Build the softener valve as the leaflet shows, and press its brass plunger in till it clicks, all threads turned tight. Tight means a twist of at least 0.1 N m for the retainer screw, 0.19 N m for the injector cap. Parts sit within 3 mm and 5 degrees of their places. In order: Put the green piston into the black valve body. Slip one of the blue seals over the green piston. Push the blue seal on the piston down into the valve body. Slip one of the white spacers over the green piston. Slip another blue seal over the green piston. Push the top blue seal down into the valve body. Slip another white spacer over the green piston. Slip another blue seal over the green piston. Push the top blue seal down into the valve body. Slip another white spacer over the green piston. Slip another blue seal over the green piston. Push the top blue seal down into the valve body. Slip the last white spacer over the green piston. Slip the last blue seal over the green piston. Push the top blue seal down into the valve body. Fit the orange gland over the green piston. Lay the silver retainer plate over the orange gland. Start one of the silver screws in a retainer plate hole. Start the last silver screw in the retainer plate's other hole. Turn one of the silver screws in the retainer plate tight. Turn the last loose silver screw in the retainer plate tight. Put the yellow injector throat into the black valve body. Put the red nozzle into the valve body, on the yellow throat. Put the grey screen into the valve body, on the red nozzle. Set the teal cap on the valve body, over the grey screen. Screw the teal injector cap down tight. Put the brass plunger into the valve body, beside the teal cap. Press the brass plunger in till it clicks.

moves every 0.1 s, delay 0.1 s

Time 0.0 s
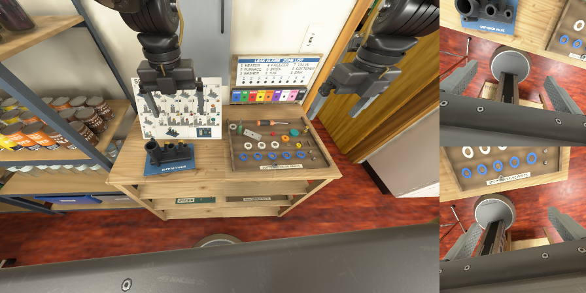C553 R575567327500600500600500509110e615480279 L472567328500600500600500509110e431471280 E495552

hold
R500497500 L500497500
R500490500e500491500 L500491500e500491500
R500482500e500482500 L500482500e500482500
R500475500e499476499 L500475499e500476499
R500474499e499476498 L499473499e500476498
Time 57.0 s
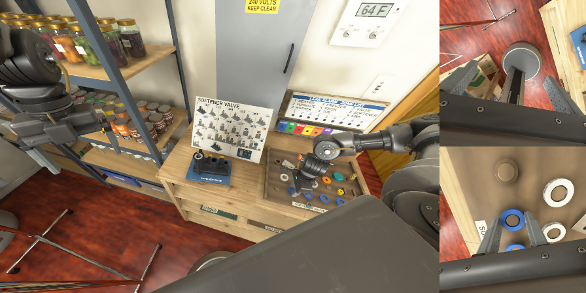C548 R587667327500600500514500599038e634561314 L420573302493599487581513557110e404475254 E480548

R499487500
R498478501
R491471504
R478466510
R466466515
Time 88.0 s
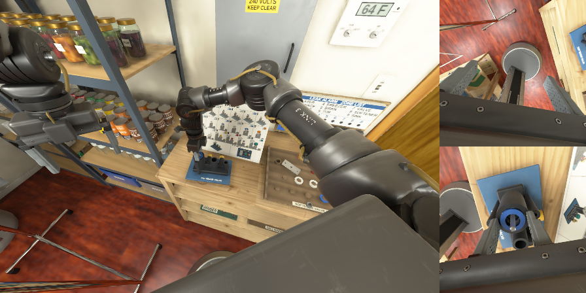C548 R474641360500600500514500599045e528547346 L420573302493599487581513557110e404474254 E480548

R500495500500500501500
R500495500
R500496500
hold
hold
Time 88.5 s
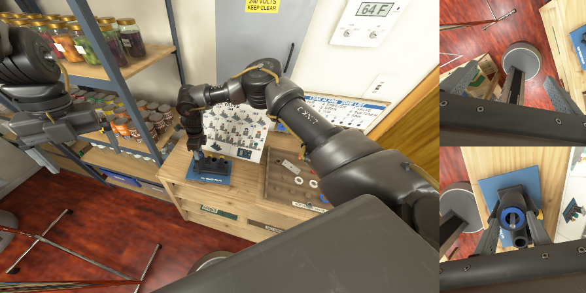C548 R474639360500600500514500599045e528546346 L420573302493599487581513557110e404474254 E480548

R500500500500500500494
hold
hold
R500500500500500500494
hold
R500500499500500500494
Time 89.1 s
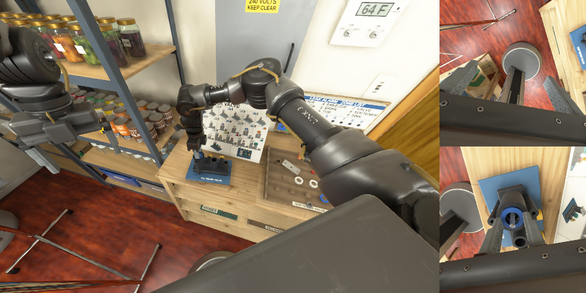C548 R474639360500600500514500599034e528546346 L420573302493599487581513557110e404474254 E480548

Re498496499
R500499500500500500494
hold
R500500500500500500494
hold
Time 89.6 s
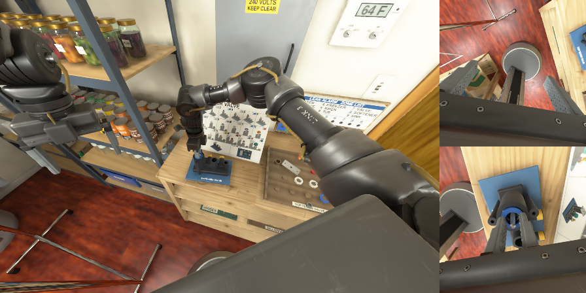C548 R474639360500600500514500599016e528545346 L420573302493599487581513557110e404475254 E480548

R500500500500500500497
hold
R500503499
R500506499
R500509500
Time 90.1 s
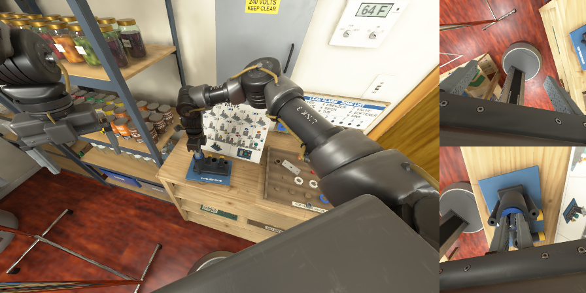C548 R473640360500600500514500599013e528546346 L420573302493599487581513557110e404475254 E480548

R500510500
R500514500
R500516500
R500516501
R500521501
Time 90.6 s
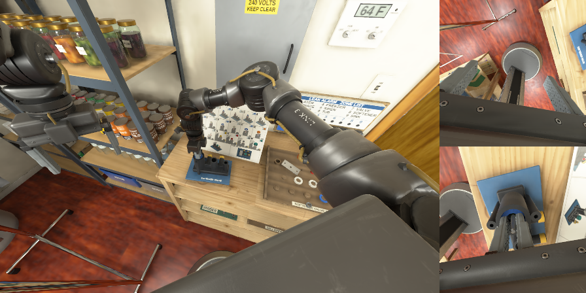C548 R473642361500600500514500599013e527548347 L420573302493599488581513557110e404475255 E480548

R500525501
R500529501
R501529501
R501526501
R501523500
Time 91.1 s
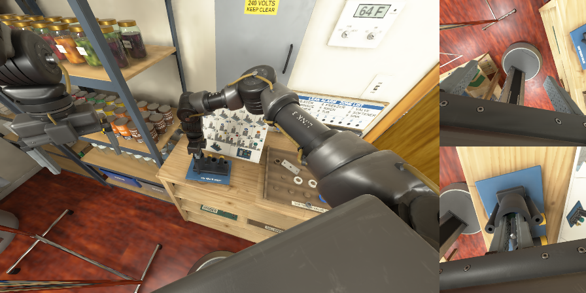C548 R473645361500600500514500599013e526550347 L420573302493599488581512557110e403475256 E480548

hold
hold
hold
R500516500
R500510500
R500500500
